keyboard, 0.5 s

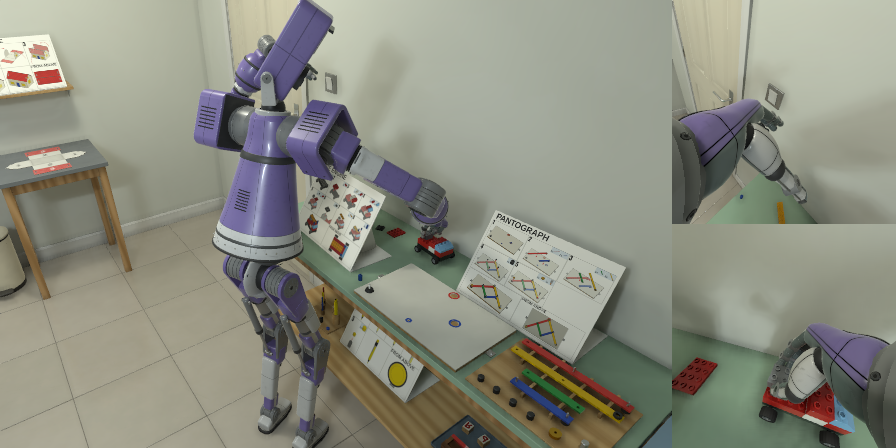R 345 924 1583, -20 92 33, 85 0 53, 25, tips 16 23 125, 23 62 125, 8 62 122, -10 43 56. L -89 399 1924, 76 65 -2, 3 -6 -100, 96, tips 15 12 123, 21 -106 124, 4 -106 125, -13 -107 122. Base. Camera 981, 0 48 87, 100 1 0

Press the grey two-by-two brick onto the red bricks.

R> f3 s1 x15 middle 0 0 2
